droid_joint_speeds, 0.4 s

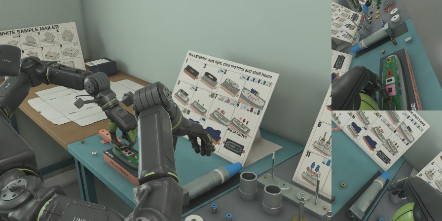R joints 109 72 -73 121 -90 88 -139, 410 -275 152, 0 1 -100, 98 18 1, 96, tips 15 -12 123, 21 106 124, 4 106 125, -13 107 122, -28 104 102. L joints 112 41 -101 112 108 -51 -1, 415 39 51, -2 0 -100, -33 94 1, 2, tips 23 -33 107, 18 -57 111, 7 -45 63, -10 -42 56, -22 -42 51. Torso joints 229. Base. Camera -93 -928 641, 53 75 -40, 80 -59 -6

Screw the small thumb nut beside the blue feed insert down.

[0.00, 0.00, 0.00, 0.00, 0.00, 0.00, 0.00, 0.00, 0.000, 0.000, 0.000, 0.000, 0.000, 0.000, 0.000, 0.000, 0.000, 0.000, 0.000, 0.000, 0.000, 0.000, 0.000, 0.06, -0.01, -0.06, 0.05, -0.11, 0.03, 0.25, 0.98, 0.008, 0.052, 0.033, -0.015, -0.063, 0.046, 0.000, 0.000, 0.000, 0.001, 0.001, 0.001, 0.000, 0.000, 0.000, 0.000, 0.000, 0.000, 0.000]
